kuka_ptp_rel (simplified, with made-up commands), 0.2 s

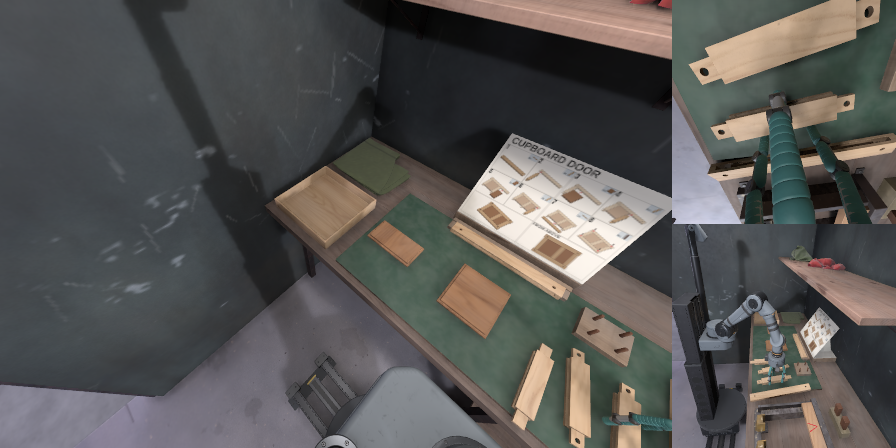R joints 57 -30 38 118 -8 28 -162, 437 -285 854, 0 -1 -100, 78 63 -1, 78. Torso joints 765. Base. Camera -7 221 1591, 43 43 -80, 71 -71 0

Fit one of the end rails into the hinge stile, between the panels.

PTP_REL {A1 0.00, A2 0.02, A3 0.77, A4 -0.14, A5 0.17, A6 -0.71, A7 0.18}
